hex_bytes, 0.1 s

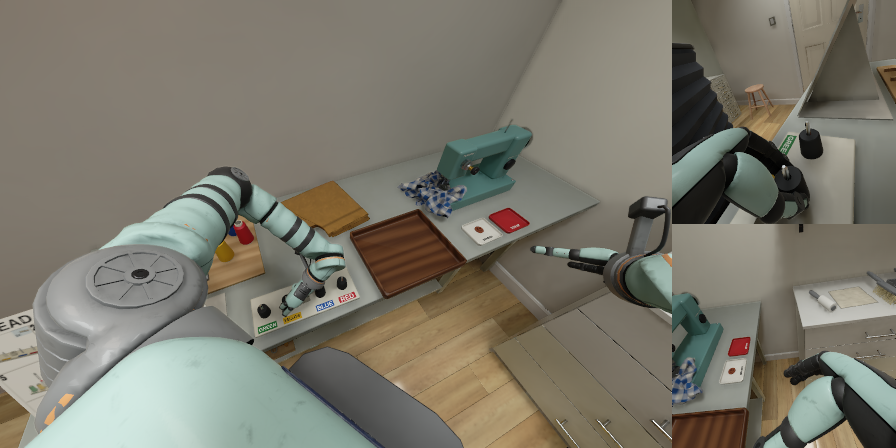R 384 344 217, -26 67 69, 93 36 0, 81, tips 13 -10 103, 18 89 104, 3 90 105. L -159 641 260, -48 86 19, 39 1 92, 22, tips 13 -20 104, 17 -53 105, 3 -56 105. Base. Head 32 47. Camera 683, -2 76 65, 100 2 0

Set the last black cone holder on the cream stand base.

8008008008008008000008008008008008008008008008007F9802808800800800EB1800800800800800800800800800800800800800800
